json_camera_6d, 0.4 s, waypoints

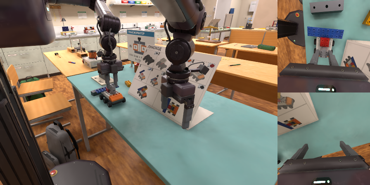R 116 71 511, 2 90 44, 39 40 -83, 110. L -134 -35 779, 2 90 44, 81 -27 52, 30. Base. Camera 402, -2 -90 -44
{"right": {"position": [0.116, 0.071, 0.511], "rotation": [0.922, -0.183, 0.341, 0.387, 0.399, -0.831], "gripper": 0.110}, "left": {"position": [-0.134, -0.035, 0.779], "rotation": [-0.589, -0.345, 0.731, 0.808, -0.272, 0.523], "gripper": 0.030}, "base": [0.000, 0.000, 0.000]}

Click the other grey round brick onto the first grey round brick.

{"right": {"position": [0.116, 0.072, 0.511], "rotation": [0.922, -0.184, 0.341, 0.387, 0.399, -0.831], "gripper": 0.110}, "left": {"position": [-0.134, -0.025, 0.783], "rotation": [-0.589, -0.345, 0.731, 0.808, -0.272, 0.523], "gripper": 0.000}, "base": [0.000, 0.000, 0.000]}
